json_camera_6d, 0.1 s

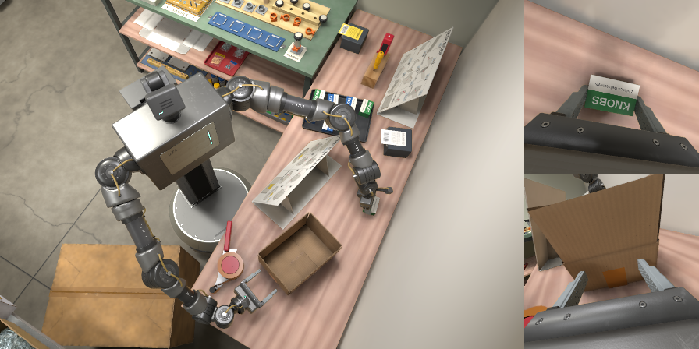R 15 429 1422, 75 -49 44, 64 70 -31, 90. L 485 130 1594, 34 47 81, -36 86 -35, 79. Base. Camera 2342, -2 -38 -92
{"right": {"position": [0.015, 0.429, 1.422], "rotation": [0.157, -0.512, -0.845, 0.641, 0.703, -0.307], "gripper": 0.090}, "left": {"position": [0.485, 0.130, 1.594], "rotation": [0.870, 0.175, -0.461, -0.360, 0.864, -0.351], "gripper": 0.079}, "base": [0.000, 0.000, 0.000]}

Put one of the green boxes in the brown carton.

{"right": {"position": [0.015, 0.429, 1.422], "rotation": [0.155, -0.512, -0.845, 0.641, 0.703, -0.308], "gripper": 0.090}, "left": {"position": [0.484, 0.120, 1.568], "rotation": [0.867, 0.182, -0.464, -0.368, 0.861, -0.349], "gripper": 0.075}, "base": [0.000, 0.000, 0.000]}
